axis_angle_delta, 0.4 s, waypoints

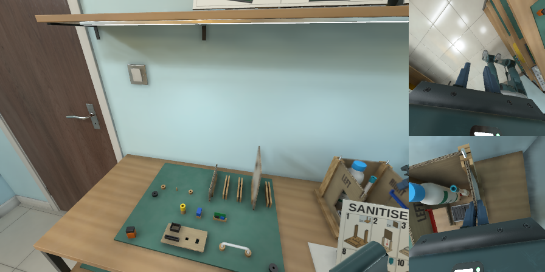R 226 -790 198, 35 -24 -91, -57 -82 0, 5. L 308 350 376, 0 0 -100, 0 -100 0, 31. Base. Head -24 30. Camera 112 -37 621, 79 -35 -50, -41 -91 0

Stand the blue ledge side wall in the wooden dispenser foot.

right position: 0.0 0.0 -0.1; rotation: 0.61 0.77 0.20 0.1; gripper: 2.0
left position: 0.0 0.0 0.0
base: 0.0 0.0 0.0
head: 0.1 0.2
